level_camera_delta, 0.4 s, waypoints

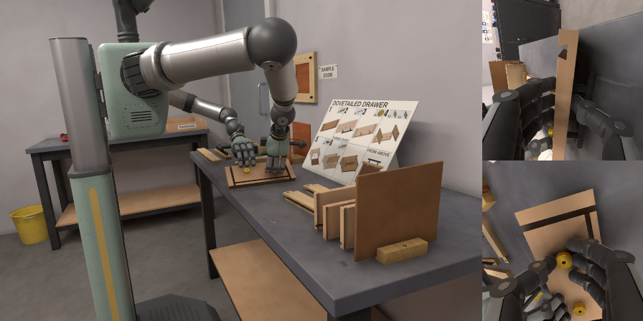R 95 282 1106, -11 83 55, -4 55 -83, 17, tips 0 -16 144, 23 14 145, 0 18 146, -23 14 145. L 0 285 1130, 15 50 -85, -9 87 49, 13, tips 0 16 145, 23 -14 146, 0 -14 146, -23 -14 146. Base. Camera 1141, -2 22 97, 100 7 0

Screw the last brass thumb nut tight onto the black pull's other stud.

R500501500489578552485t500509496i500497500m500491498r500498500 L500500500500500500487t500480491i500510496m500509497r500512495 B500500500
